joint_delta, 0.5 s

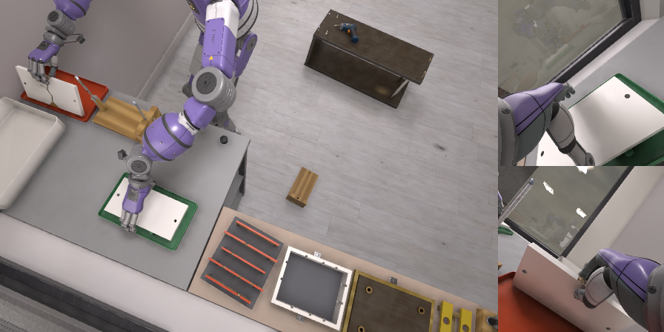R joints 43 57 -41 93 -26 -1 82, 583 -257 871, 58 23 -78, 71 33 63, 8, tips 14 36 123, 21 58 124, 4 59 123, -13 59 122. L joints 97 44 -100 61 53 -41 60, 650 361 819, -1 3 -100, -94 -33 0, 96, tips 15 35 108, 21 -129 108, 4 -128 110, -13 -129 106. Torso joints 449. Base. Camera 557 739 1721, -28 -22 -94, -68 73 3

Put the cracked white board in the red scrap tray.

R461471554488481526482492t508540476i498471484m500491496r500496499 L500500500501499500501500t500500500i500500500m500501501r500500500
